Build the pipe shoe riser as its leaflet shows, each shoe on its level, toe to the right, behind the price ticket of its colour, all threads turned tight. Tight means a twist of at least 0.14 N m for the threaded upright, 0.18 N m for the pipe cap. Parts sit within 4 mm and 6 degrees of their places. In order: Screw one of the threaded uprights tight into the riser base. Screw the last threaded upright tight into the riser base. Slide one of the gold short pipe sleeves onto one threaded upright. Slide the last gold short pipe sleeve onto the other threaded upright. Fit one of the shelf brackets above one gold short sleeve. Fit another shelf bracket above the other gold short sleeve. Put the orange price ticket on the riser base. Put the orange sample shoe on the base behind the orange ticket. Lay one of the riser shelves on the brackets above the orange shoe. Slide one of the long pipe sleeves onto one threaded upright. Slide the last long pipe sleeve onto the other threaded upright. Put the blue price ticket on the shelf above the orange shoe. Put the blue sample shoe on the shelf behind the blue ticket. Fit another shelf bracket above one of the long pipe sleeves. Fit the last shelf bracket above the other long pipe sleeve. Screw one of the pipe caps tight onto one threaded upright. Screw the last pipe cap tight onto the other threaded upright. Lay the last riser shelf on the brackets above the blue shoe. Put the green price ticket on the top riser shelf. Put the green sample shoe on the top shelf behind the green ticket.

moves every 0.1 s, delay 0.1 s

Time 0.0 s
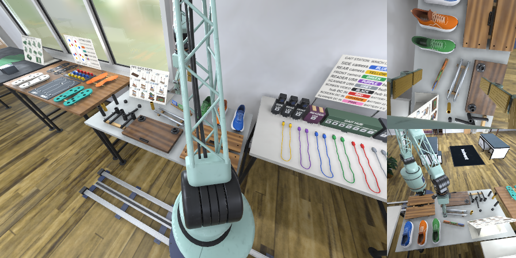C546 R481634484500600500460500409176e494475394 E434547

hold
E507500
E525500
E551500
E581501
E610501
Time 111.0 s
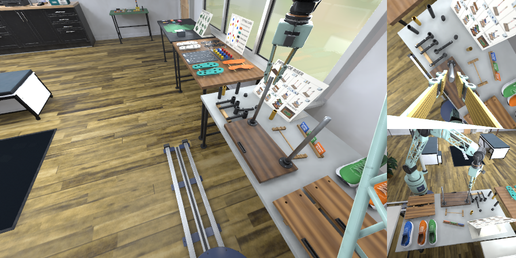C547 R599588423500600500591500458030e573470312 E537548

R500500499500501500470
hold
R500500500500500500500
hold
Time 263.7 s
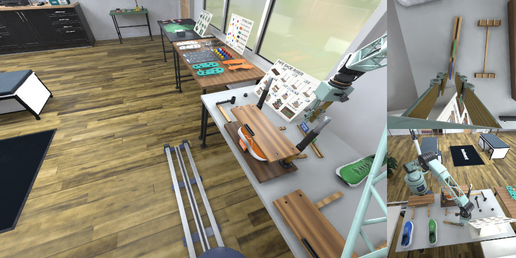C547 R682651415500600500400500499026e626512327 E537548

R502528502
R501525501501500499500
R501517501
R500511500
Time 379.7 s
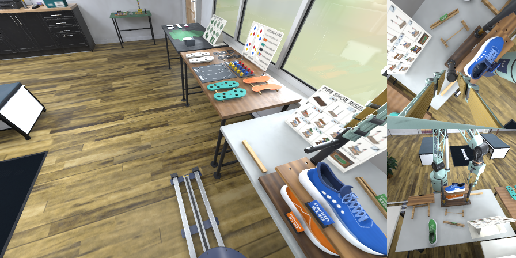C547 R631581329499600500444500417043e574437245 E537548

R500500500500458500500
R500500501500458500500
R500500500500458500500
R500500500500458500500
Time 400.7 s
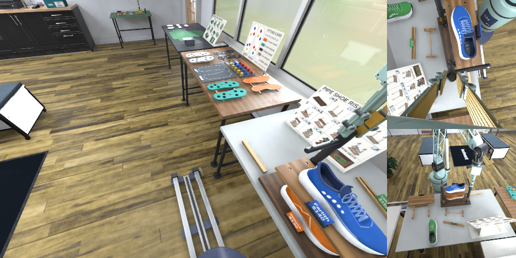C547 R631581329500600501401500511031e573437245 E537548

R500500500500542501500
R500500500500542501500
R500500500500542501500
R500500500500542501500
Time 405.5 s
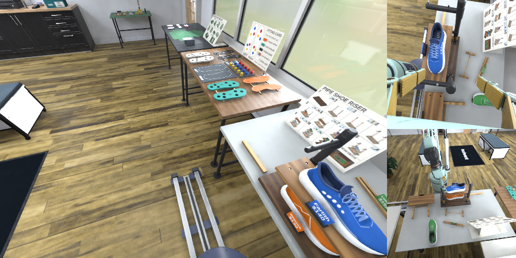C547 R652581259493597522595500530168e564432214 E537548

R508517448498498501500
R506523449498498500500
R504528450497498500500
R502533453
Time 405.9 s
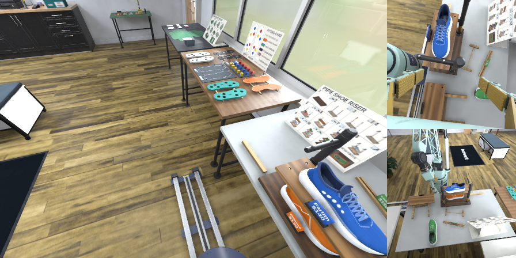C547 R655588237492597525594499534169e569432211 E537548

R502536455496499500500
R499537457497500500500
R499539458497500500500
R498541459
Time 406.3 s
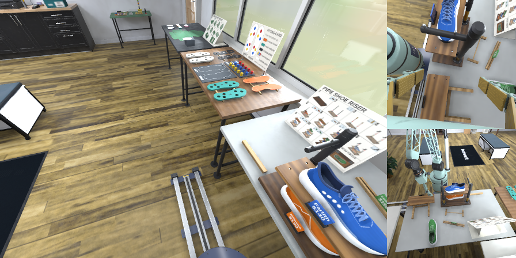C547 R655603219491596525594500535169e581434206 E537548

R498542461
R497543461
R497543462
R497543462
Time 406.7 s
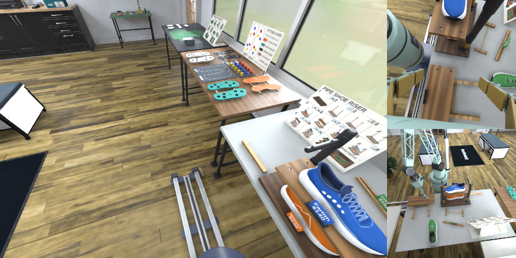C547 R655620202491596525594500535169e598439198 E537548

R497543463
R497543463
R497544462497500500500
R497543463
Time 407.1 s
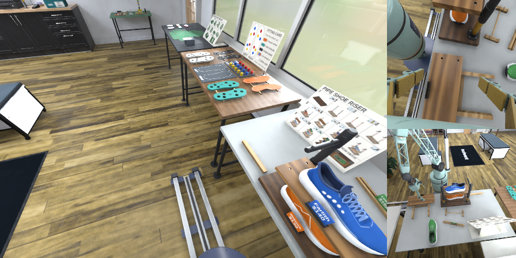C547 R654638187491596525594500535169e615447185 E537548

R497541465497501500500
R497536469
R498529474
R499521482
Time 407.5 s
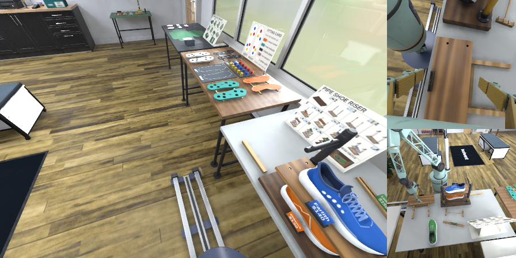C547 R653654173491596525594500534169e630458168 E537548

R499514488
R499509493
hold
hold
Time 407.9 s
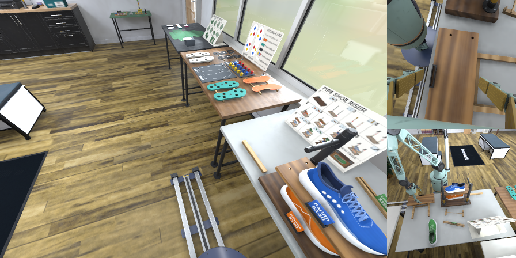C547 R652660168491597524594500534169e634463162 E537548

hold
hold
hold
hold
hold
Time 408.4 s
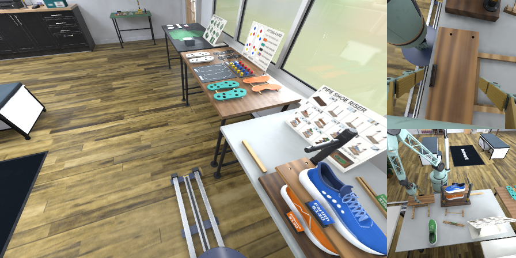C547 R652660168491597523594500534169e634463163 E537548

R504509500500499500500
R507519500
R507524500500499500500
R504521500
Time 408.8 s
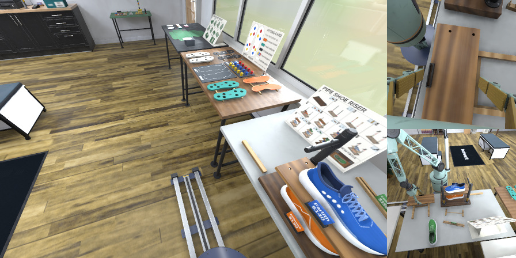C547 R654665168491597523594501535169e638466161 E537548

R501515500
R500510500
hold
R501501500
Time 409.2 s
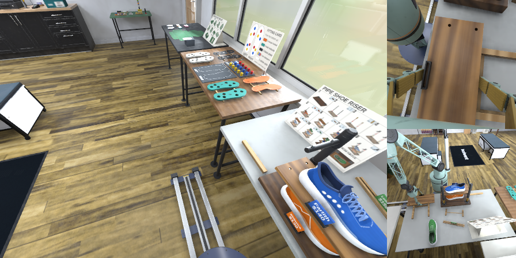C547 R654671168491597523593501536169e645472158 E537548

hold
R500500500500500500460
R500500500500500500460
R500500499500500500460
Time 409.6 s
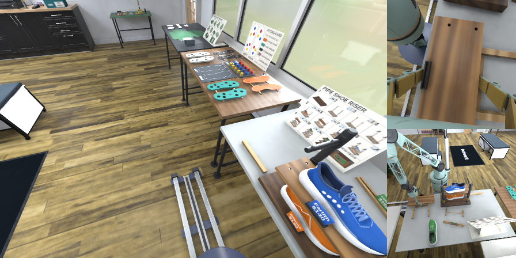C547 R655671168491597523593500535165e645472158 E537548

R500500500500500500460
R500500500500500500490
R500500500500500500490
R500500500500500500490
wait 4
R500488500
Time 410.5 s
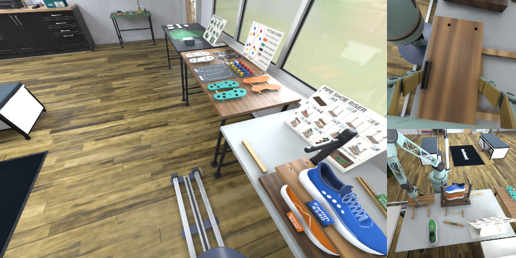C547 R655671168491597523594500535156e645472158 E537548

R500475500
R498462502
R497454505
R494447508500501500500
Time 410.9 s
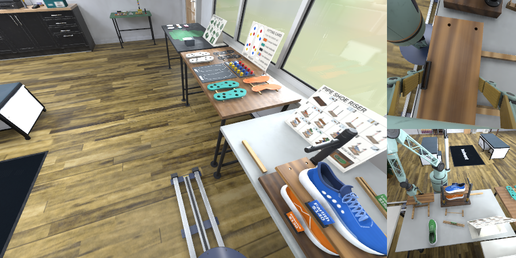C547 R654662168492597523594500535156e637465162 E537548

R492444509
R491444510
R492444511
R492444511
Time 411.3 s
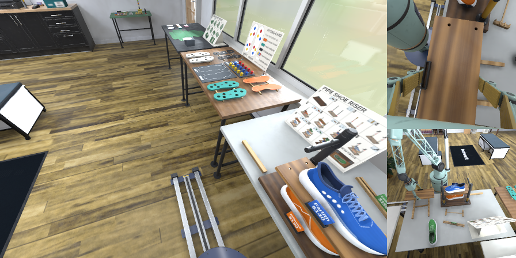C547 R651639172493597522594499534156e615449175 E537548

R492444511501501501500
R492443511
R492444512
R491445515
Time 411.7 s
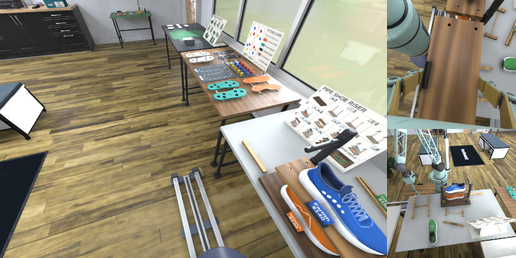C547 R648615177493597521594499533156e591438189 E537548

R490446518502501501500
R489448523
R488451528
R487456534502500502500
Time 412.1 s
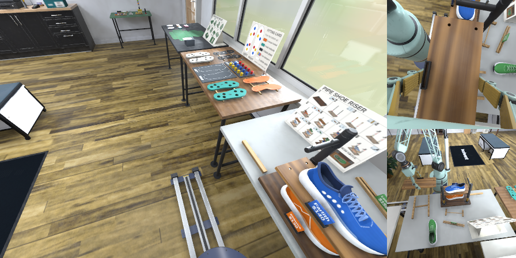C547 R643593184494598521595499532156e567432201 E537548

R486461539
R486468545502500501500
R484475549
R484484550504500500500
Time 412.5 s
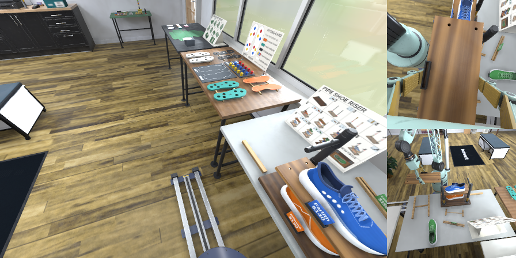C547 R637576200493598519595501531156e547431210 E537548

R485490550
R487495548
R488499546504500501500
R488501545
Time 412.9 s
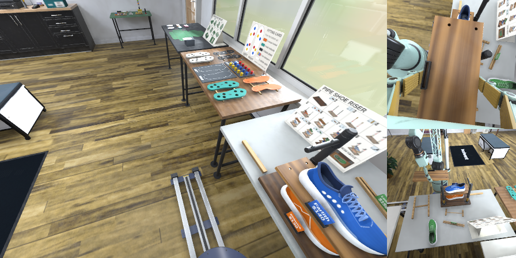C547 R631572220493598519595500531156e533432210 E537548

R489502545
R489503545
R490504544
R490506544
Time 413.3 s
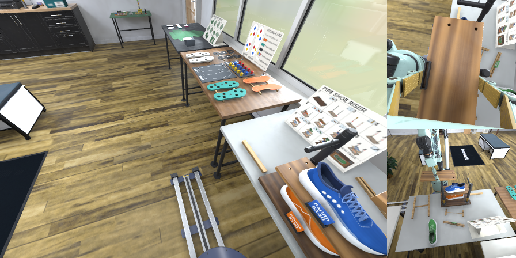C547 R626573239493598519595501531156e530432206 E537548

R491507543504501501500
R491508544
R492509545
R492512546
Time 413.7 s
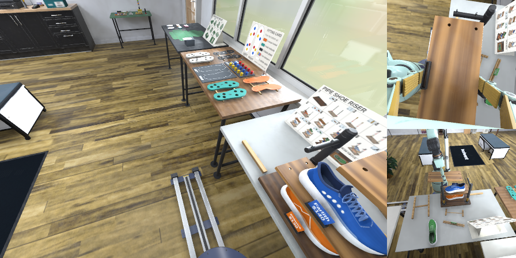C547 R622576257493598519595501530156e534432203 E537548

R493514546
R493514543
R495512535
R497509525
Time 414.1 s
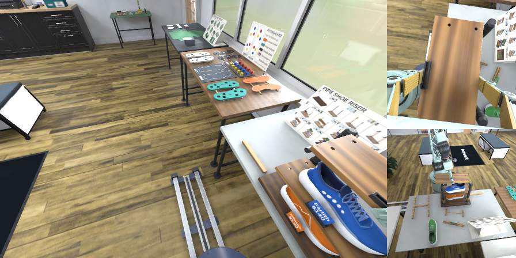C547 R618582275493598519595501530156e544431205 E537548

R499506516
R499503509
R499501504502500500500
R500499501
